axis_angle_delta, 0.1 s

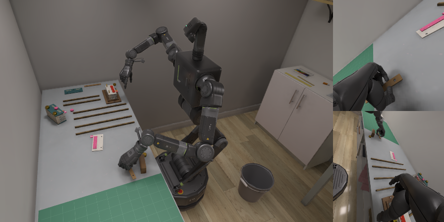R 323 -382 967, 0 0 -100, 64 77 0, 59, tips 15 -4 124, 15 97 125, 6 43 74, -10 40 66, -22 39 59. L 498 266 842, 2 1 -100, -100 -8 -2, 6, tips 18 -31 106, 18 -62 108, 6 -44 69, -10 -41 61, -21 -40 55. Base. Camera 653 1018 1811, -34 -72 -61, -92 39 6

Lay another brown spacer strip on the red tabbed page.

right position: 0.0 0.0 0.0; thumb: 0.0 0.0 0.0; index: 0.0 0.0 0.0; middle: 0.0 0.0 0.0; ring: 0.0 0.0 0.0; little: 0.0 0.0 0.0
left position: 0.0 0.0 0.6; rotation: 0.91 0.28 0.30 0.1; gripper: 0.4; thumb: 0.0 -0.1 -0.1; index: 0.0 0.2 -0.1; middle: 0.0 0.0 0.0; ring: 0.0 0.0 0.0; little: 0.1 0.0 0.0
